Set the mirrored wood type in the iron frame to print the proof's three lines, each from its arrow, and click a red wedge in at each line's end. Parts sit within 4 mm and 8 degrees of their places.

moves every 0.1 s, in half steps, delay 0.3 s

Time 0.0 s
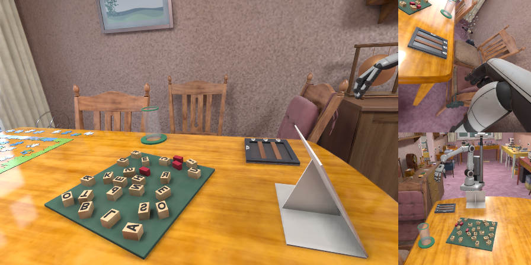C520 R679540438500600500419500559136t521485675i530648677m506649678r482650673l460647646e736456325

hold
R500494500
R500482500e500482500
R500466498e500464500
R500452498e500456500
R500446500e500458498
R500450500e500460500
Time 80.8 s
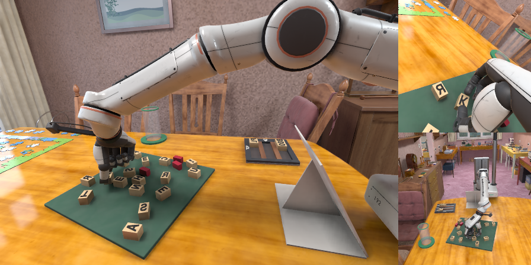C520 R422588389483598497481500598015t524540654i525591656m509562602r486557591l470556582e540494335

R541442510498512500500i502488495m500500496r500501496l500501497
R568454516498522500500t502513495i502487495m500501496l500501497
R599472525498532500500t502514495r499501497
R621486528498540500500t501515494i502486494m500501497r499501498l500501498
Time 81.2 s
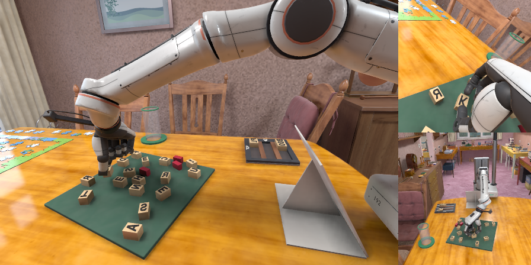C520 R426577390483598497486500599015t524540655i525591657m509562596r486557585l470557577e543485335

R634494531496546499500
R636498532496546499500t501516494i502485493m500501498r500502498l500501498
R638500534499546498500
R636500532499546498500
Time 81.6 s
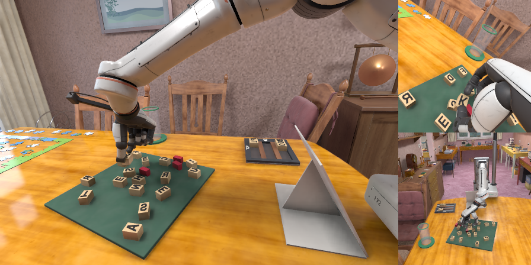C520 R445573395481598500509502600016t524540655i525590657m509563592r486558583l469558574e553468335

R636500532499548498500t501515494i503486494m500500498r499502498
R636500532499548498500
R636500534497546497500
R636500534498546500500
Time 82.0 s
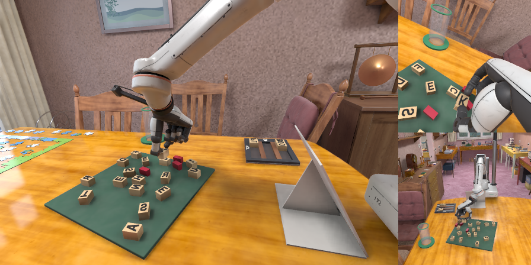C520 R474573402480598505542504591016t524540655i524590657m509564591r486560581l469559573e564457336

R638500532498548500500
R637500530498546500500
R634500531499546498500
R634500533499548498500t501514494i501487494
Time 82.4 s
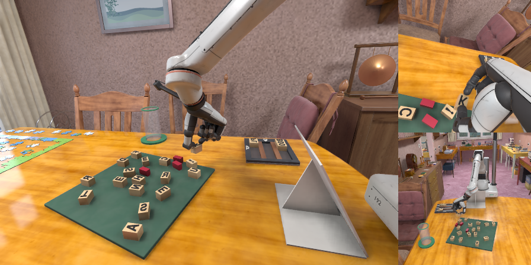C520 R503573410481598510570506571016t524540655i525590657m509564589r485561580l469559573e574450339

R634500533500548500500
R636500532500546500500
R637500530500546500500
R632500531500548500500
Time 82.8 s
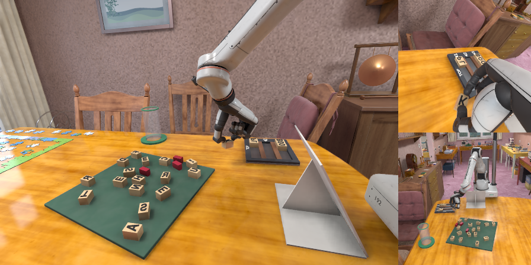C520 R532573417484598515590508543016t524540655i525590657m509564589r485561580l469559573e584446342

R632504531500548498500
R627508530500544498500
R609520525500538498500
R585532522500530498500
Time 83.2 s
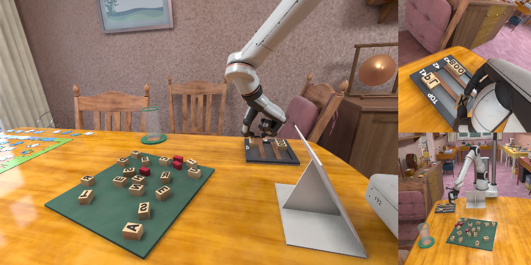C520 R564573426489597520599510506016t524540655i524590657m509564589r485561580l469559573e593443346

R553544512500520498500
R528546504
R510536500500504498500
R504522499
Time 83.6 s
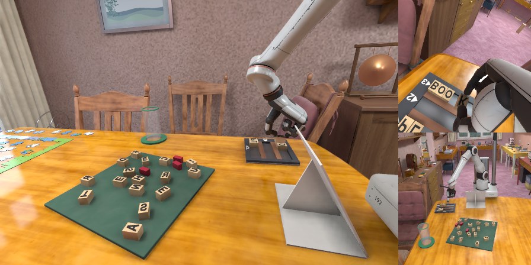C520 R582578430493597522598511486016t524540655i524590657m509564589r485561580l469559573e596445353

R500510500
hold
hold
hold
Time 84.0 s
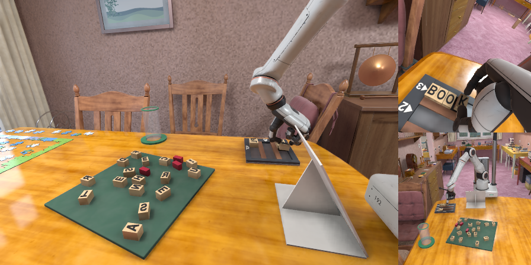C520 R584585431494597522598510483016t524540655i524590657m509564589r485561580l469559573e594448356

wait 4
R500502500
R500506502500498502500
R501508502498498501500
R504504501
R504502499
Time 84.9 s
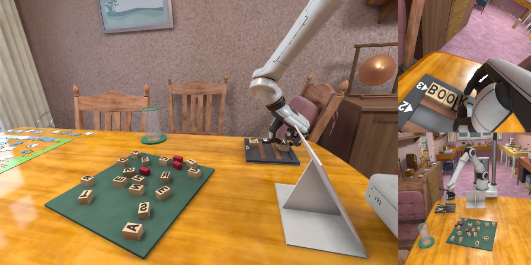C520 R584586431493597522598510483016t524540655i524590657m509564589r485561580l469559573e594448357

R502502499499500496500
R498506500498500491500
R497508503498500489500
R497510503498500491500
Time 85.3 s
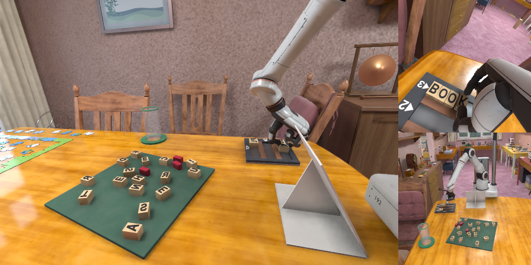C520 R585587431494598521598510483016t524539655i524590657m509564589r485561580l469559573e594449358

R497508503499500494500
hold
hold
hold
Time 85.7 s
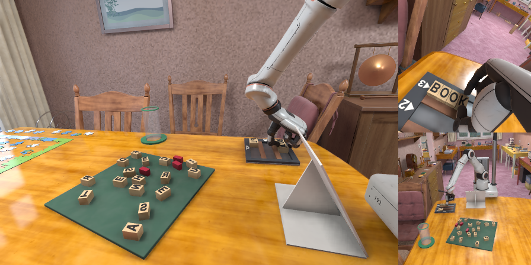C520 R584589432500598519599503483016t524539655i525590657m509564589r485561580l469559573e590452361

Rt500508497i501493497
R502500500t500501500i500499500
Rt500499500i500501500
Rt500498500i500502500
Rt500497500i500503500
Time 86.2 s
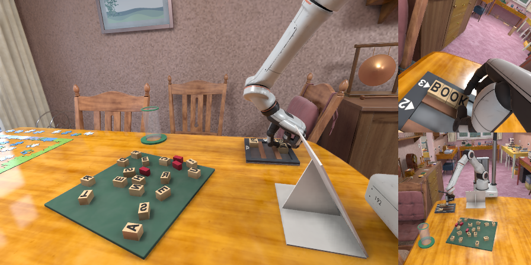C520 R584589432501598519599502483016t524539655i525590657m509564589r485561580l469559573e590452361

R500496498t499496500i499505500m500500502r500499501l500499501
R500486498t499498500i499505500m500499508r501497504l501497504
R497474497500498500500m500499508r501495506l501496505
R481460492500492500500t500501500i500501500m500500509r500498509l501498507
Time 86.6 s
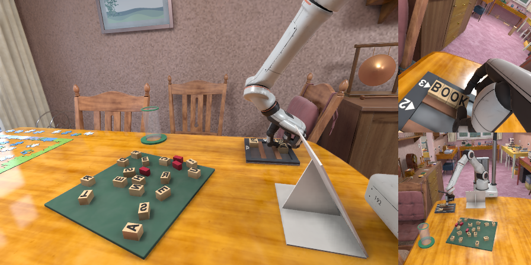C520 R584589432501598519599502483021t524536655i524594657m509564589r485561580l469559573e590452361

R460456487500486500500m500500508
R429462477500474500500m500499507r500501505l501499504
R404474469500464500500r500500503l501500502
R384486461500456498500t500500499r500500503l501500503
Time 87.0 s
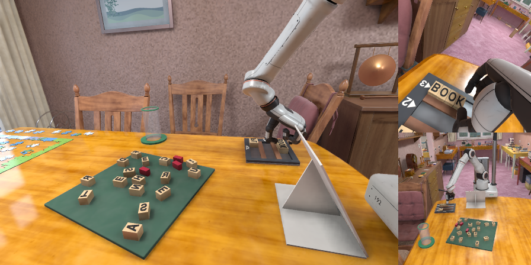C520 R578581430499598519600502491022t524536655i524597657m509563602r486557590l469555581e591449356

R377494453500452498500m500500501
R377498447498450500500
R380496441498450501500
R382498433500448502500
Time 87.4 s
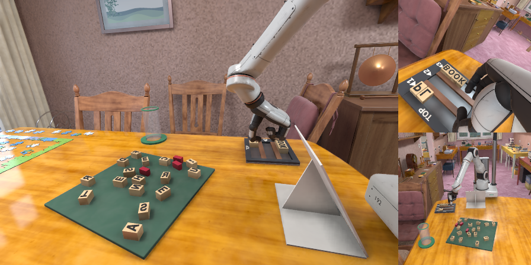C520 R553578421495598518597500524021t524536654i524597657m509562605r486557593l470555584e585448348

R386496426500448502500
R392496419498448501500
R394496416497448503500
R399498413499448504500
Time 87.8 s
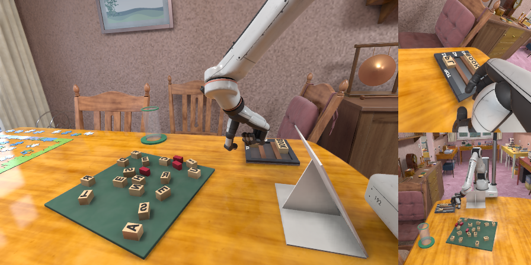C520 R530578409490598515584500555022t524536654i524597657m509562605r486557593l470555584e579447339

R400498409500448502500
R402498407498450501500
R401498407498448501500
R400500409498448501500
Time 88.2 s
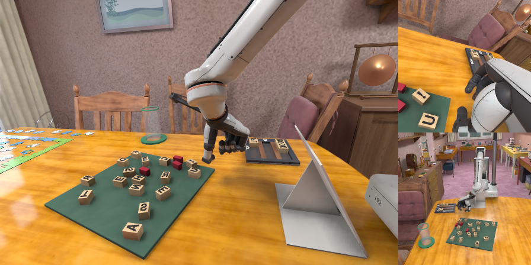C520 R507578389486598511557499582022t524536654i524597657m509562605r486557593l470555584e575447329

R400500409498448501500
R397500412498450501500
R400502417499450504500
R412514428499456504500
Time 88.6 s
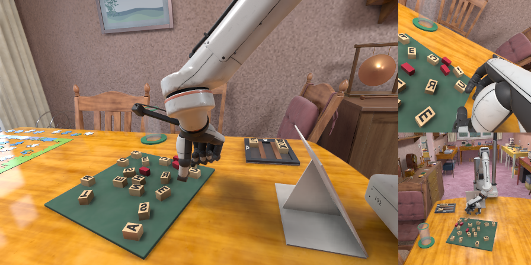C520 R485578369484599504522499598022t524536654i524597657m509562605r486557593l470555584e571449322

R429524442498464501500
R451536462498476501500
R472540479497486503500
R491534494499494504500
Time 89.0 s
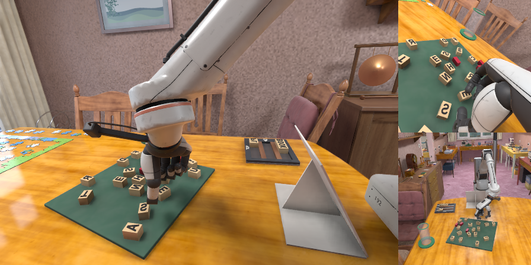C520 R464582351484599499487499599022t524536654i524597657m509562605r486557593l470555584e564453317

R500522502499498504500
R503512503
hold
hold
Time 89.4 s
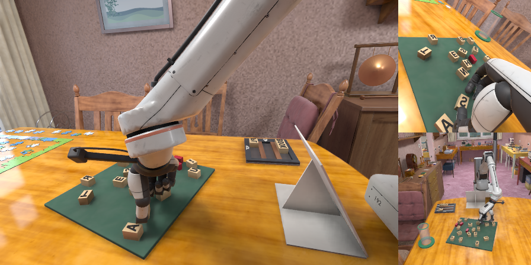C520 R462588349484599497483500599022t524536654i524597657m509562605r486557593l470555584e560457317

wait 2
R503498503
hold
R503498503
hold
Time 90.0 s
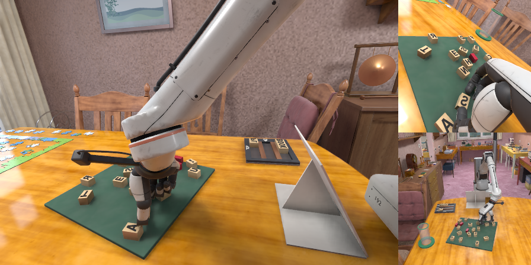C520 R462589349483598497483500599022t524536654i524597657m509562605r486557593l470555584e560457317

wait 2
Rt501505500i501494499
R502498500498502500500
Ri501495500
R502498500500500500500t500499500i500499500
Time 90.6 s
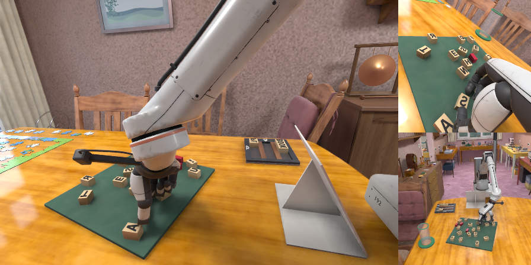C520 R462589349483598497483500599020t524537654i524595657m509562605r486557593l470555584e560457317

Rt500503498i501495498m500500498r500500499l500501499
R502498500t500509496i501490495m500500495r500500496l500501497
R502486500t501514495i502486494l501501496
R501472502m500500495r500500496l501501496
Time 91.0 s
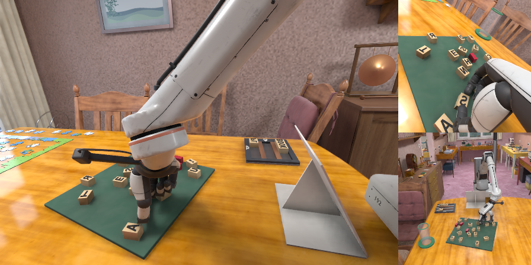C520 R462589349483599497484500599016t524540654i525591656m509562605r486557593l470555584e560457317

R505454505500498500500t502516494i503485494m500500496r500500496l501501496
R509444514500494500500t502517494i503485494m500500496r500500496l501501497
R518440537498484500500m500500496r500501496l500501497
R528448564498474500500m500500496r500501496l500501497
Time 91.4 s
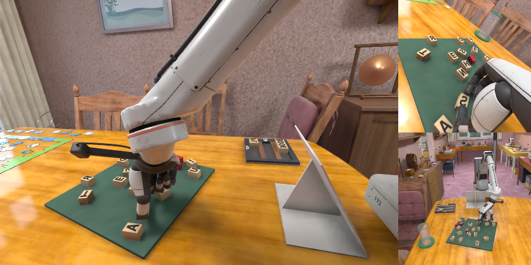C520 R462583350483599497483500599015t524539655i525591656m509562598r486558588l470557579e563455317

R541462590498466500500i502484493m500500496r499501496l500501497
R550472604498460500500m500500496r499501496l500501497
R552480603498462501500
R550486592498468501500t501516493i502485493m500502498r500502498l500501498
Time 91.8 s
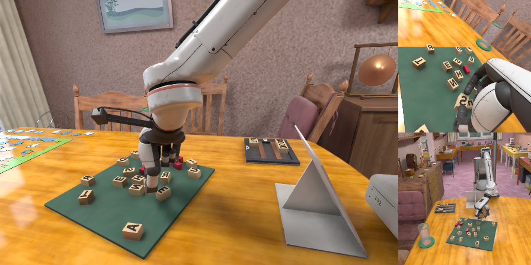C520 R468573362485599493466501594015t524540655i525591657m509562593r486558583l470558575e574447323

R544490576498478500500
R537490562500484500500
R532492549500486500500
R531494542500490500500
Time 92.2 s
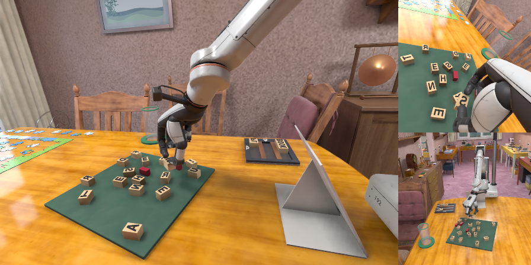C520 R478570382487598488444503583016t524540655i524591657m509564590r486560580l469560572e583443332

R530494540502494500500
R530494538502494500500
R533494536500494500500t501515494i503486494m500500499r499501499
R535494537498494500500
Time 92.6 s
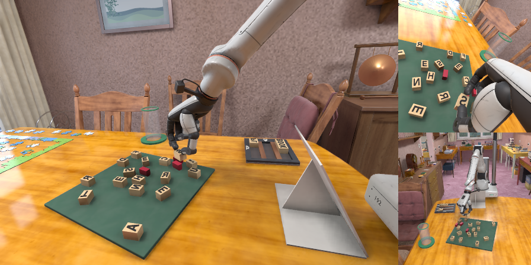C520 R484569391488598487437503578016t524540655i524591657m509564590r486560580l469560572e587442336

R540494540
R547494544500496500500
R561496547499498498500
R574498552
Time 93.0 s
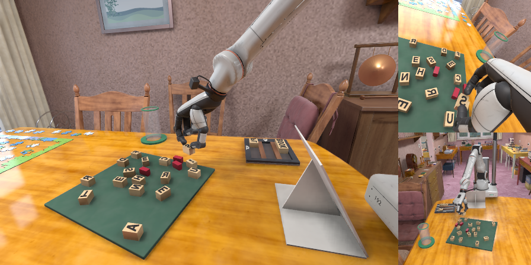C520 R493568401489598486434504575016t524540655i525591657m509564589r485561579l469560572e590442339

R590498554
R603500553498500500500
R610502546
R614504539499496498500
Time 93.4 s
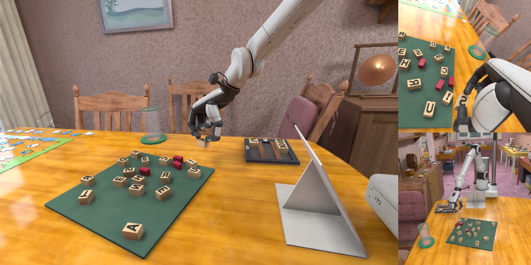C520 R507568411490598485434505575016t524540655i525591657m509564589r485561579l469560572e596440341

R618508532499490496500
R617508527499484498500
R618510521499476498500
R622510516499468496500
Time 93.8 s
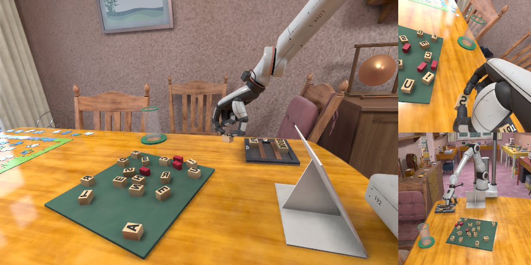C520 R531568420490598483432506573016t524540655i525591657m509564589r485561579l469560572e605439343

R626512513497458495500
R625516511497450497500
R619522507497448497500
R608530505497450495500
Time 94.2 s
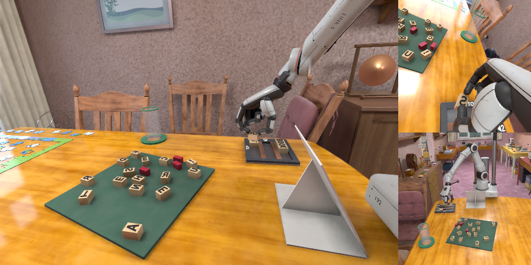C520 R557570425495598481417506556016t524540655i525591657m509564589r485561579l469560572e612439347

R582536503497460495500
R553540500497472495500
R527534498
R509522498
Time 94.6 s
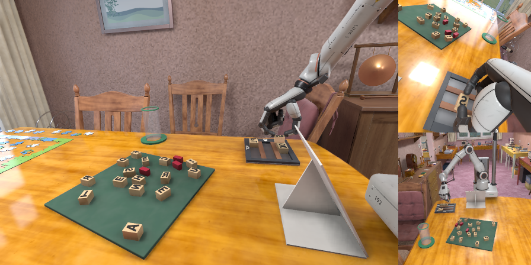C520 R580576427502598481403507525016t524540655i525591657m509564589r485561579l469560572e618444358

R501510496499498498500
hold
hold
hold
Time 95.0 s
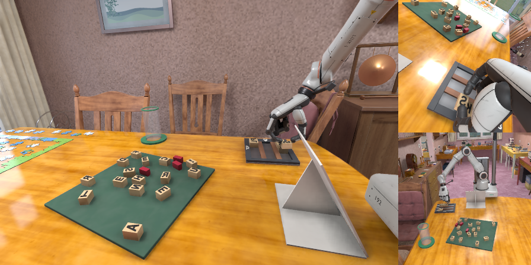C520 R583582427505598480402509518016t524540655i525591657m509564589r485561579l469560572e619447363

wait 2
R499500498
hold
R499500496
hold
R499498498
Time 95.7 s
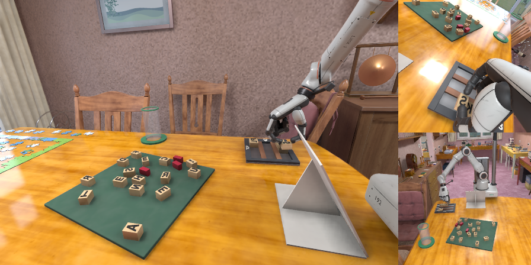C520 R583582426505598480402509518016t524540655i525591657m509564589r485561579l469560572e618447363

hold
R497502497500502500500
R497508497500504500500
R497516497
R498520500500502500500
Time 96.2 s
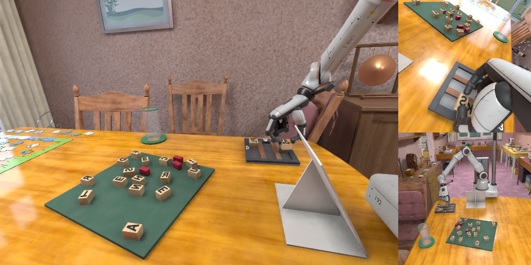C520 R583582426505598480402509518016t524540655i525591657m509564589r485561579l469560572e618447363

R500516498
hold
R500498498
hold
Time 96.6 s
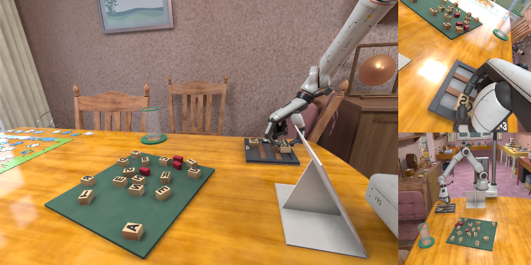C520 R582586426505598479402509520016t524540655i525591657m509564589r485561579l469560572e618448365

hold
R500504500
R500508500
R498506500t502515493i501487494
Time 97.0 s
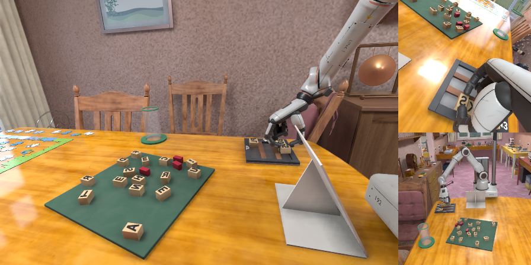C520 R582586426505598479402509520016t524540655i525591657m509564589r485561579l469560572e618448365

R496502499
R498504500501500504500
R502506500502500509500
R504508501502500511500
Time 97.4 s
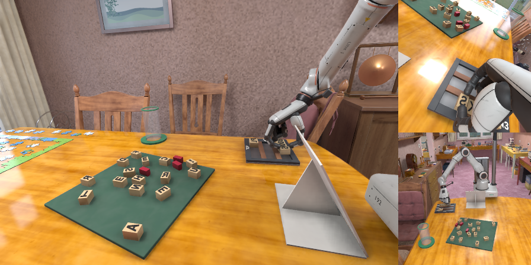C520 R582587427505598479402509520016t525540655i524591657m509564589r485561579l469560572e618449366

R504508501502500511500
R504508501502500509500t502516494i503486494
hold
hold
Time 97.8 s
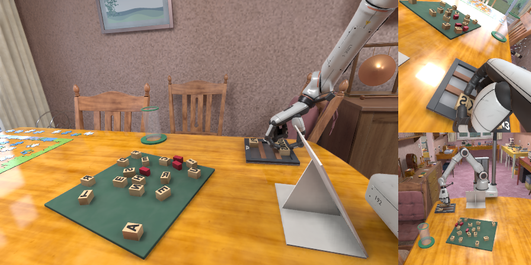C520 R582589427498598480402502520016t525540655i524591657m509564589r485561579l469560572e620451368

hold
hold
hold
R499500496
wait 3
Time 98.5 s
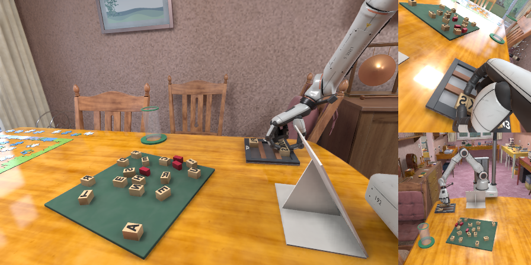C520 R583589427496598481402500520016t525540655i525591657m509564589r485561579l469560572e620451369

Rt501509496i501491496
Rt500502499i500498499
Rt500499500i500501500
Rt500498500i500502500
Rt500497500i500503500
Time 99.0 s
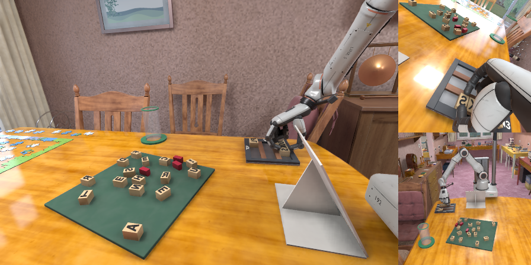C520 R583590427496598481402500520016t525540655i525591657m509564589r485561579l469560572e620451369

R500496498t500497500i500503500
R500486498t499498500i499504500m500498507r500498506l501498505
R497476497m500499508r500498505l500498504
R483464494500504500500m500500508r500497510l501497508
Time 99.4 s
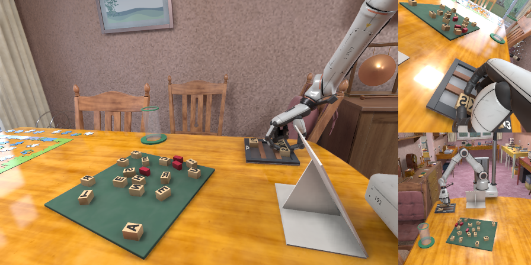C520 R583590427496598481402500520020t525537655i525594657m509564589r485561579l469560572e620451369

R465456492498508500500m500500509l500499505
R435460487498512500500m500499508r500500505l500500504
R410470481498518500500r500500503l501500502
R390482476498524501500t500501500r500500503l501500502
